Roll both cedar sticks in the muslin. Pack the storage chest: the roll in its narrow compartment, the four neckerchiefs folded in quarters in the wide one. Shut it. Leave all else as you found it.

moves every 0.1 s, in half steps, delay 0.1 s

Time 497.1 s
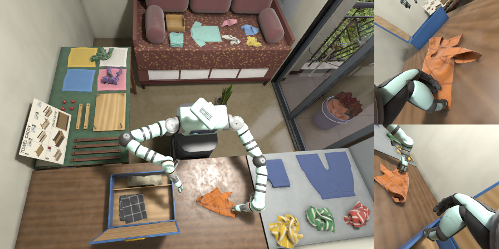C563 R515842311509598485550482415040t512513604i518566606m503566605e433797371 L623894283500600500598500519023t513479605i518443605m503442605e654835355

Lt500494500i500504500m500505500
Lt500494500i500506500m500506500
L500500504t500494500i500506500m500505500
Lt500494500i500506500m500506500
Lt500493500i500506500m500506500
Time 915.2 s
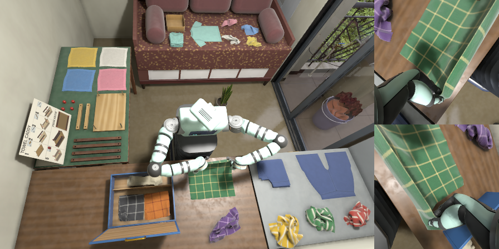C563 R541867351468573560514566426000t512533605i517540605m503540606e478809330 L615867362507566575500425566000t509466605i516460605m503460606e675794376

R499502476492498500500 L502506468484500499500
R500500472492500498500 L502504464482500499500
R502498470492500498500 L502500462484500497500
R502496470492500500500 L502496462486500497500
R500494468492500500500 L502494462486500499500e490492491
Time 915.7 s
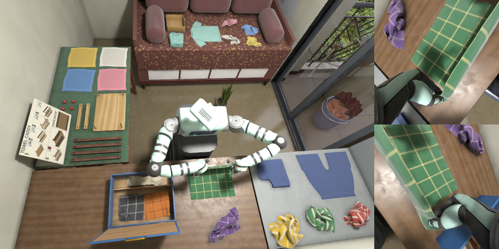C563 R541868343469578554515561422000t512533605i517539605m503540606e477810330 L616869352508575565499435576000t509467605i516460605m503460606e674795375

R500494468492500500500 L502494462488502499500e491494489
R500496466492500500500 L502496464490500497500e495506488
R502500464492500500500 L502500464490500499500e495510488
R502504464492500500500 L504502462492500500500e493508486
R502506464492500498500 L504504462492500500500e491508483
